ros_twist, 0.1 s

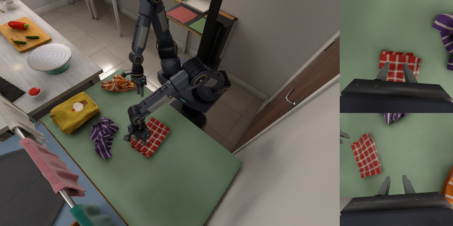R 378 -147 916, 27 33 -91, -15 -92 -37, 34. L 594 80 894, 13 15 -98, 13 -98 -13, 39. Base. Camera 773 366 1747, -43 -29 -86, -65 75 7

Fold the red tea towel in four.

right_twist: {linear: {x: 0.000, y: 0.000, z: 0.000}, angular: {x: 0.00, y: 0.00, z: 0.00}}
right_gripper: {position: 0.034}
left_twist: {linear: {x: -0.011, y: 0.166, z: 0.007}, angular: {x: -0.38, y: -0.02, z: -0.10}}
left_gripper: {position: 0.042}
cmd_vel: {linear: {x: 0.000, y: 0.000}, angular: {z: 0.00}}
